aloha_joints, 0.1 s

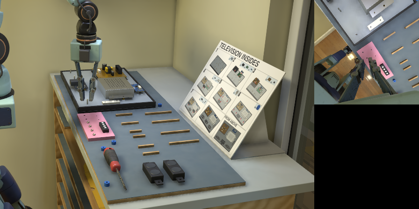R joints -31 6 -27 137 6 37 -71, 338 32 109, 0 1 -100, 94 -33 0, 17. Torso joints 397. Base. Camera 53 -1458 644, 32 88 -35, 95 -32 4
[-0.546, 0.110, -0.470, 2.391, 0.101, 0.654, -1.233, 0.12, 0.397, 0.000, 0.000, 0.000]

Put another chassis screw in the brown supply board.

[-0.541, 0.165, -0.581, 2.420, 0.168, 0.592, -1.395, 0.12, 0.397, 0.000, 0.000, 0.000]
